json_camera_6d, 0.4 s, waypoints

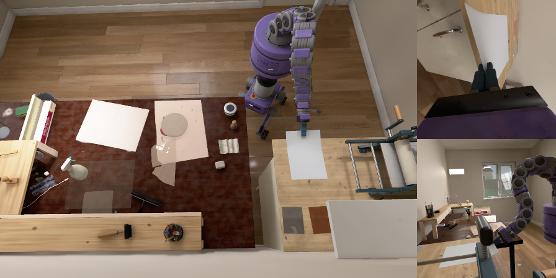R 572 -29 1536, 4 99 12, -3 13 -99, 6. Base. Camera 1600, -3 -36 -93
{"arm": {"position": [0.572, -0.029, 1.536], "rotation": [0.999, -0.041, -0.031, -0.025, 0.126, -0.992], "gripper": 0.006}, "base": [0.000, 0.000, 0.000]}

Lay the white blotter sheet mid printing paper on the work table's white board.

{"arm": {"position": [0.571, -0.036, 1.510], "rotation": [0.999, -0.041, -0.030, -0.025, 0.127, -0.992], "gripper": 0.000}, "base": [0.000, 0.000, 0.000]}
